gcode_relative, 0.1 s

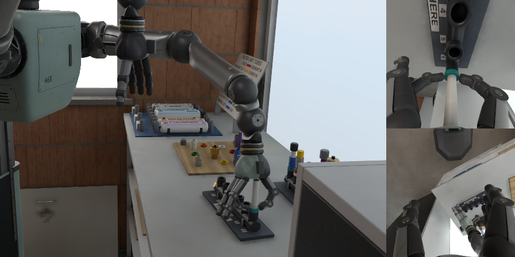R 361 -67 361, 0 0 -100, 0 100 0, 126, tips 0 -75 145, 23 74 147, 0 74 147, -23 74 147. L 674 -10 68, 11 -23 -97, 88 48 -1, 25, tips 0 24 129, 23 -85 142, 0 -19 131, -23 -83 142. Base. Camera 711 -1074 573, -18 95 -27, 98 20 4

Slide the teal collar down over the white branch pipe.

T2 G91 G1 X0.0 Y0.0 Z0.0 A0.0 B0.0 C0.0 S26.3
